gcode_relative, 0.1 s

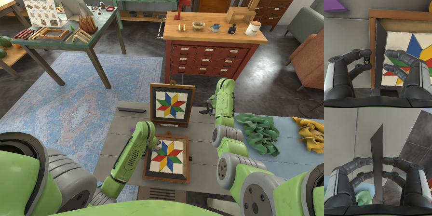R 608 -300 53, 1 0 -100, 96 29 0, 17, tips 19 -17 131, 18 16 131, -18 16 131, -18 -17 131. L 313 100 42, 0 0 -100, 2 -100 0, 27, tips 19 22 131, 18 -21 132, -18 -21 131, -18 21 131. Base. Camera 104 6 798, 55 5 -83, 9 -100 0

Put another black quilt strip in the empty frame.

T1 G91 G1 X-16.9 Y-9.4 Z0.4 A0.1 B0.0 C10.0 S2.5
T2 G91 G1 X10.3 Y8.1 Z2.0 A0.0 B0.0 C3.4 S40.5
